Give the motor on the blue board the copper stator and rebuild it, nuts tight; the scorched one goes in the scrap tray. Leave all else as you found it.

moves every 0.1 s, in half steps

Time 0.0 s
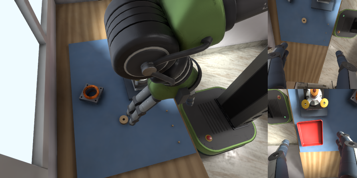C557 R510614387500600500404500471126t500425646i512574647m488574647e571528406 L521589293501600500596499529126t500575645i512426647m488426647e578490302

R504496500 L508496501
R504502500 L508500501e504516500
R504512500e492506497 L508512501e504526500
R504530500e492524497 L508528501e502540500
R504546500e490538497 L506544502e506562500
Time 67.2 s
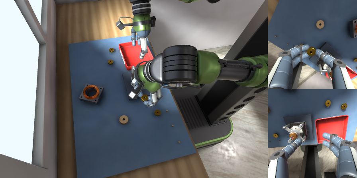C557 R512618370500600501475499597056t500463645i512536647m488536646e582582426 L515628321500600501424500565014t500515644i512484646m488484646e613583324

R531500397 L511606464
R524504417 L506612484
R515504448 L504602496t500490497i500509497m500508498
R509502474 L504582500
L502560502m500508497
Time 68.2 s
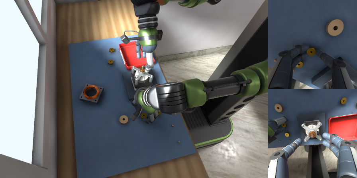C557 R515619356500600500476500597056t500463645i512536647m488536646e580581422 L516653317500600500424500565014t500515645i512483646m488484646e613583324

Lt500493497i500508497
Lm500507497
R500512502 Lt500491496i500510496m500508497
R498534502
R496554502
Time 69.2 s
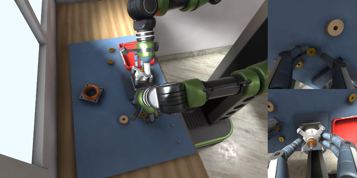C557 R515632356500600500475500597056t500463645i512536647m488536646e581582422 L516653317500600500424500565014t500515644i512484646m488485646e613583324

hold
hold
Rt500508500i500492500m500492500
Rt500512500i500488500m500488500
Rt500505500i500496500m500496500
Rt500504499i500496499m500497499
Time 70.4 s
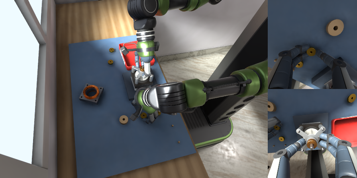C557 R515630356500600500475500597037t500473645i512527646m488527646e581582422 L516653317500600500424500565014t500515644i512484646m488485646e613583324

R500436500
R502420500
R502420500
R502426500
R502448502
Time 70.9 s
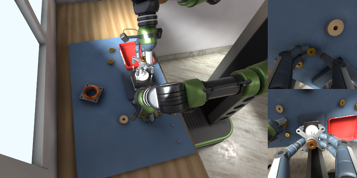C557 R514616356499600500475500597037t500473645i512527646m488527646e579581421 L516653317500600500424500565014t500515644i512484646m488485646e613583324

R502470502
hold
hold
hold
R484498520 Lt500494498i500507497m500506498
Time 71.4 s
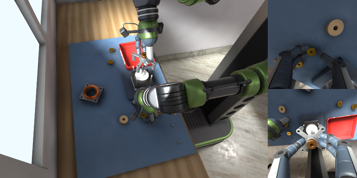C557 R515612356500600500475500597037t500473645i512527646m488527646e578581420 L516653317500600500424500565014t500515644i512484646m488485646e613583324

R463498541500502500500 Lt500498499i500503499m500502499
R438498566500504500500 Lt500501500i500499500m500499500
R424498582500504500500 Lt500502500i500498500m500498500
R416498592500504500500 Lt500503500i500497500m500497500
R412498594500504500500 Lt500504500i500496500m500496500
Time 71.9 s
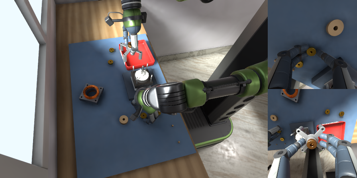C557 R501612370500600500477500597037t500473645i512527646m488527646e573580422 L516653317500600500424500565019t500518644i512481646m488482646e613583324

R412498594500504500500 Lt500512501i500489501m500489501
R414500594502504500500 Lt500513501i500489501m500489501
R414502594502504502500 Lt500513501i500491501
R414508594502504502500 L502496500t500509500i500493500m500493500
R418522590500504502500 L502472500t500506500
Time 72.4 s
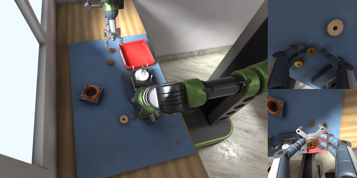C557 R482613390500600500480500598037t500473645i512527646m488527646e562577425 L516653317500600500424500565046t500534645i512470646m488471646e613583324

R422540584500504500500 L502442500500502500500t500507500i500491500m500492500
R434566572500506500500 L500418500500512500500t500509500i500489500m500488500
R448586559 L502408500500526500500t500507500i500492500m500491500
R467600539502504502500 L502408500500538500500t500503500
R481598524502504502500 L502410500500544500500
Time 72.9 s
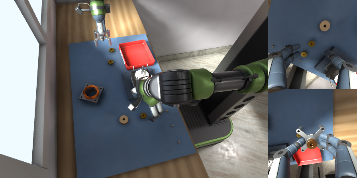C557 R470629403500600500483500599037t500473645i512527646m488527646e553573429 L516636317500600500435500576065t500542645i512460646m488460646e613583324

R492584512 L506412498500546500500
R498564504 L512416492500548500500
R500536500 L528426485500548500500
L543438477500546498500
R502502500 L551458473500540498500
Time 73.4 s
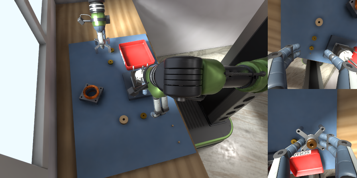C557 R469640404500600500484500599037t500473645i512527646m488527646e551572429 L521621315499600500464500593065t500542645i512459646m488460646e609582322

L547476479500534498500
L528490507
L505496544
L484496582
R502498500 L475496607
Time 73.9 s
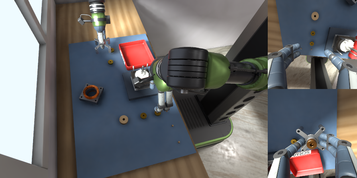C557 R469640404500600501484499599037t500473645i512527646m488527646e552572429 L524619321500600500475500597065t500542645i512459646m488460646e610583323

L471496619
L471496623
L471496623
L471496619
L475498605
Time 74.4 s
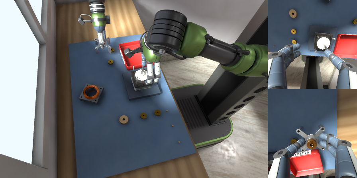C557 R469640404500600500484500599037t500473645i512527646m488527646e552572429 L517618346501600499475501597065t500542645i512459646m488460646e606582326

L480500588
L489502556
hold
hold
hold
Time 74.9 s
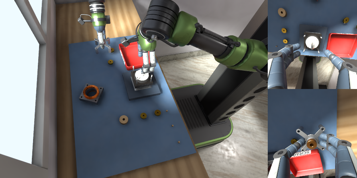C557 R469640404500600500484500599037t500473645i512527646m488527646e552572429 L515618356500600499475501597065t500542645i512459646m488460646e603581329

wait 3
R502498498
hold
hold
L502510498500490500500
L500524496500480500500
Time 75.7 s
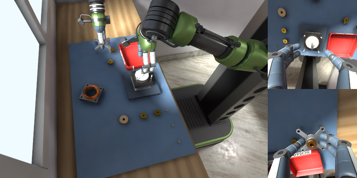C557 R469640404500600500484500599037t500473645i512527646m488527646e552572429 L515619355500600500474500596065t500542645i512459646m488460646e603581328

L500542494500470500500
L500554494500466502500
L500558496500474502500
L502558498
L502550498
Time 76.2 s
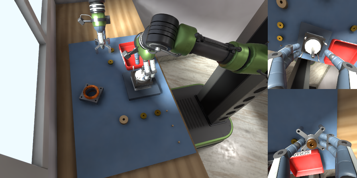C557 R469640404500600500484500599037t500473645i512527646m488527646e552572429 L514629355500600500456500590065t500542645i512459646m488460646e607582328

L502540500
L502524500
hold
hold
Lt500496500i500504500m500504500
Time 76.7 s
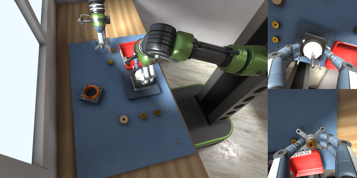C557 R469640404500600500484500599037t500473645i512527646m488527646e552572429 L514635355500600500456500590065t500542645i512459646m488460646e608582328

Lt500495500i500505500m500505500
Lt500495500i500505500
Lt500495500i500505500m500505500
Lt500495500i500505500m500505500
Lt500495500i500505500m500505500
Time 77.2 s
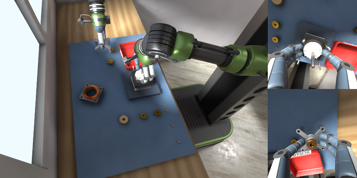C557 R469640404500600500484500599037t500473645i512527646m488527646e552572429 L514635355500600500456500590050t500534645i512467646m488467646e608582328

Lt500495500i500505500m500505500
Lt500495500i500505500m500505500
Lt500495500i500505500m500505500
Lt500495500i500505500m500505500
Lt500495500i500504500m500504500
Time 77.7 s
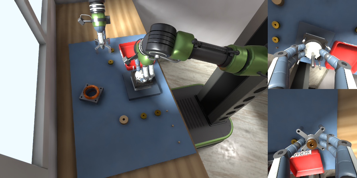C557 R469640404500600500484500599037t500473645i512527646m488527646e552572429 L514635355500600500456500590036t500527645i512474646m488474646e608582328

Lt500495500i500504500m500504500
Lt500501500i500504500m500499500
Lt500501500i500501500
Lt500495498i500502499m500503499
Lt500491498i500504499m500506499
Lt500493498i500504499m500505499
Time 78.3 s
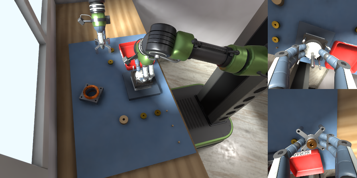C557 R469640404500600500484500599037t500473645i512527646m488527646e552572429 L514635355500600500456500590034t500526645i512475647m488473647e608582328

L502490498t500492498i500505499m500506499
L502480498t500492498
L502464498m500507499
L502450500t500491498i500506498m500507498
L502438500
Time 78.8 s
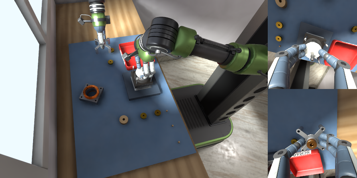C557 R469640404500600500484500599037t500473645i512527646m488527646e552572429 L514629354500600500456500590034t500525645i512475647m488473647e608582328

L502432500
L502436500i500507498m500508498
L502446500
L502464500t500490497
hold
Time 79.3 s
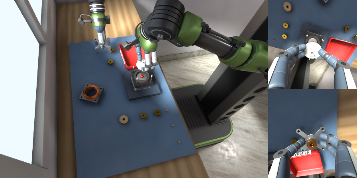C557 R469640404500600500484500599037t500473645i512527646m488527646e552572429 L514618355500600500456500590034t500525645i512475646m488473647e606582328

hold
Lm500509498
hold
Lt500489497i500508498
L488498490500502500500
L467498473500506500500
L437496452500514500500
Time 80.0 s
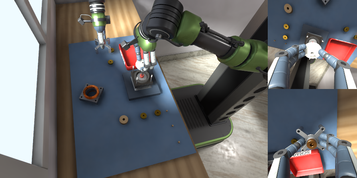C557 R469640404500600500484500599037t500473645i512527646m488527646e552572429 L512617353500600500457500590034t500525645i512475646m488473647e604581328

L414496436500520500500
L398500425500524500500
L394510421500524500500
L410538432500524500500
L437576450500524502500
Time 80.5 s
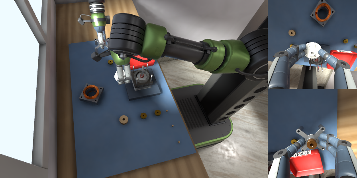C557 R469640403500600500484500599037t500473645i512527646m488527646e552572429 L492619339500600500471500596034t500525645i512475646m488473647e583575325

L465608471500526502500
L486628488500526502500
L498624496500524502500
L504612500500520502500
L504588500500514502500
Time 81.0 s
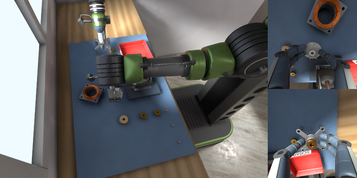C557 R469640404500600500484500599037t500473645i512527646m488527646e552572429 L488643335500600500489500599034t500525645i512475646m488473647e574570323

L504566500
L502540500500504500500t500491497i500506498m500507498
L502520500t500501500i500497500m500499500
L502506500t500513500i500487500m500489500
Lt500517500i500484500m500486500
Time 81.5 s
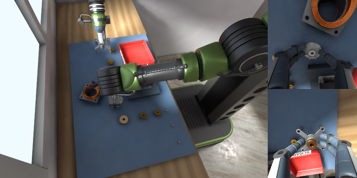C557 R469640404500600500484500599037t500473645i512527646m488527646e552572429 L488653336500600500493500600039t500528645i512472646m488471647e570567323

Lm500486500
Lt500507500m500489500
Lm500492499
hold
L502484498t500508500i500492500m500491499
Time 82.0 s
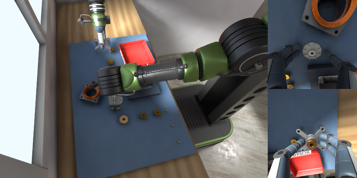C557 R469640404500600500484500599037t500473645i512527646m488527646e552572429 L488653336500600500493500600067t500542645i512460646m488456646e570567323

L502458500t500513500i500485500m500490500
L502426500500498502500t500512500i500487500
L502398500500494500500i500493500m500496501
L504382500500490500500
L504374500500490500500
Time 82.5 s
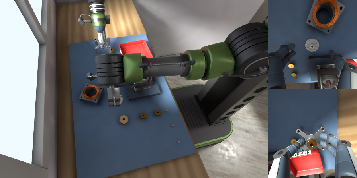C557 R469640404500600500484500599037t500473645i512527646m488527646e552572429 L487638335500600500490500599092t500555645i512446647m488446647e575570323

L516380508500490500500
L535390523500490500500
L561416542500490498500
L583448558500490498500
L596476568500490498500
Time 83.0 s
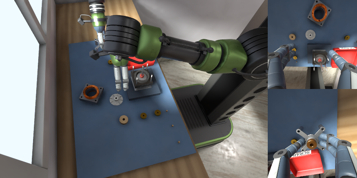C557 R469640403500600500484500599037t500473645i512527646m488527646e552572429 L495618341499600500483500598092t500555645i512446647m488446647e584575325

L602492573500488500500
L596502568502490500500
L583508558502492500500
L561510542502494498500
hold
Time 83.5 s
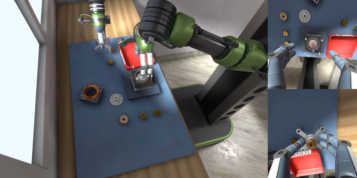C557 R469640404500600500484500599037t500473645i512527646m488527646e552572429 L513618354499600500476500597092t500555645i512446647m488446647e602581328

L514502508500498500500
hold
L502500500
hold
hold
hold
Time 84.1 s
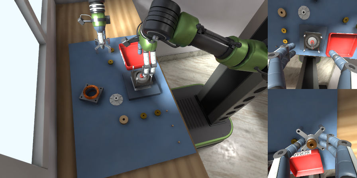C557 R469640404500600500484500599037t500473645i512527646m488527646e552572429 L515618355499600500475500597092t500555645i512446647m488446647e604581328

L502526500
L502556500
L502588498500500498500
L502602498
L502594498
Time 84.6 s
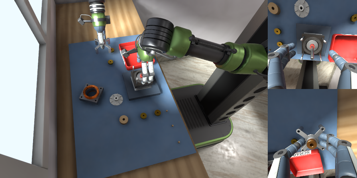C557 R469640404500600500484500599037t500473645i512527646m488527646e552572429 L515632355501600500475500597092t500555645i512446647m488446647e605582328

L504574500
L504552500
L504538500
L502524500
hold
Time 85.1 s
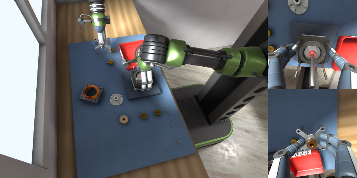C557 R469640404500600500484500599037t500473645i512527646m488527646e552572429 L515643355501600500475500597092t500555645i512446647m488446647e605582328

hold
Lt500496500i500504500m500504500
Lt500495500i500505500
Lt500495500i500505500m500504500
Lt500495500i500505500m500504500
Lt500495500i500505500m500505500
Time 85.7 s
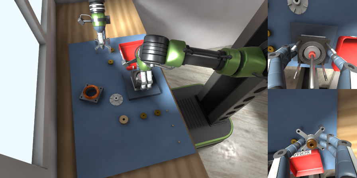C557 R469640404500600500484500599037t500473645i512527646m488527646e552572429 L515643355500600500475500597082t500550645i512451647m488450647e605582328

Lt500495500i500505500
Lt500495500i500505500m500505500
Lt500495500i500505500m500505500
Lt500501500i500500501m500505500
Lt500493500i500505500
Lt500480498i500515499m500514499
Lt500467493i500525496m500524497
L502496498t500465491i500527495m500526496
L502486498t500465491i500529495m500528495
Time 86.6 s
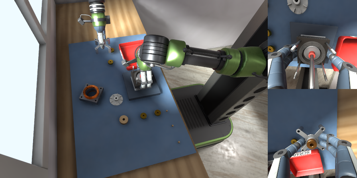C557 R469640404500600500484500599037t500473645i512527646m488527646e552572429 L515643356500600500475500597070t500543645i512456647m488456647e605582328

L502474498
L502450498
L502430498
L502416498
L502404498
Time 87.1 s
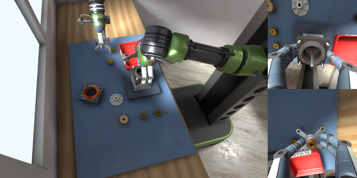C557 R469640404500600500484500599037t500473645i512527646m488527646e552572429 L515634356500600500475500597069t500543645i512456647m488456647e605582328

L502402498
L502404498
L502418500
L502432500
L502454500
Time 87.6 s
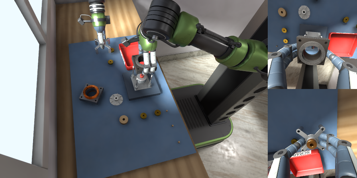C557 R469640403500600500484500599037t500473645i512527646m488527646e552572429 L515617355500600500475500597069t500543645i512456647m488456647e603581328

L502474500
hold
hold
hold
L499494526
L495494556
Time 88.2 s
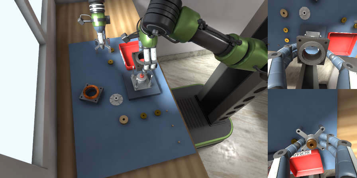C557 R469640403500600500484500599037t500473645i512527646m488527646e552572429 L515614356500600500475500597069t500543645i512456647m488456647e602581329

L490494590500498502500
L487496610500496502500
L487496622500494502500
L487502624
L489518618502496500500
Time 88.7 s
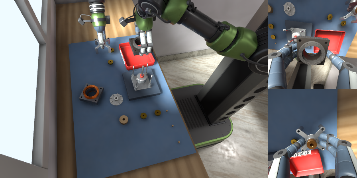C557 R469640404500600500484500599037t500473645i512527646m488527646e552572429 L512615378500600499473501596069t500543645i512456647m488456647e597579335

L489540606502496500500
L494570582502494500500
L497594556
L499610528500496502500
L502614510500496502500
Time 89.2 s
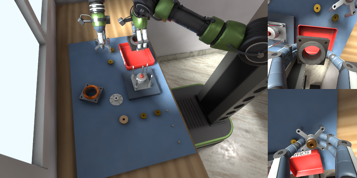C557 R469640404500600500484500599037t500473645i512527646m488527646e552572429 L510630394501600500470501595069t500543645i512456647m488456647e593577340

L502600500
L504580496
L502558496
L502546496t500474495i500522497m500521497
L502528496t500491499i500508500m500507500
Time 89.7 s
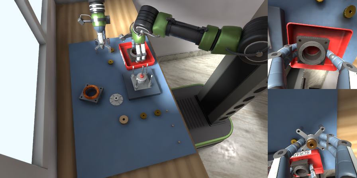C557 R469640404500600500484500599037t500473645i512527646m488527646e552572429 L510648395500600500469500595070t500543645i512456647m488456647e593577341

Lt500501500i500499500m500499500
Lt500502500i500498500m500498500
Lt500503500i500497500m500497500
Lt500503500i500496500m500496500
Lt500507500i500495500m500495500
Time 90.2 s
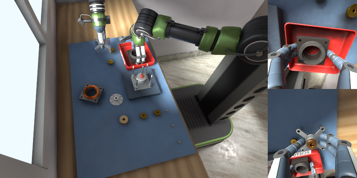C557 R469640404500600500484500599037t500473645i512527646m488527646e552572429 L510649394500600500469500595077t500547645i512452647m488452647e592577341

Lt500505500i500497500m500497500
hold
hold
L502494500
L502470500
L502438500500498500500t500504501i500496500m500496500
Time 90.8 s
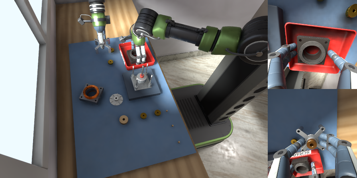C557 R469640404500600500484500599037t500473645i512527646m488527646e552572429 L510648395500600500468500595085t500551645i512450647m488450647e593577341

L498402496500488500500t500506501i500494500m500494500
L492380488500478500500t500505500
L481374472500468500500
L465382453500462500500
L448404431500460500500
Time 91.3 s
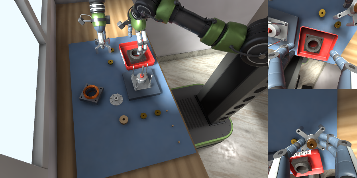C557 R469640404500600500484500599037t500473645i512527646m488527646e552572429 L507626391500600500454500589096t500557646i512444647m488444647e594578340

L432428414500458500500
L422456402500458500500
L415476396500458500500
L415490392500458500500
L413494392500460500500
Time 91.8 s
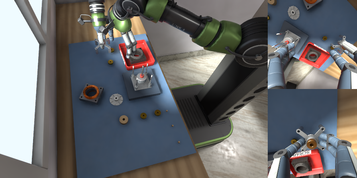C557 R469640404500600500484500599037t500473645i512527646m488527646e552572429 L491617372500600501430500571096t500557645i512444647m488444647e586575336

L415500392498460500500
L413502392498460502500
L415514394498458502500
L419530398500458502500
L428558410500458502500
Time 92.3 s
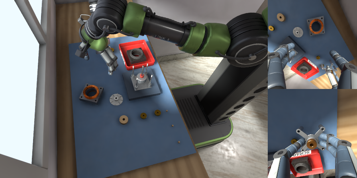C557 R469640404500600500484500599037t500473645i512527646m488527646e552572429 L472619350501600500412500547096t500557645i512444647m488444647e574569332

L442582425500460502500
L463592449498464502500
L481584470498470502500
L494556490
L500528498
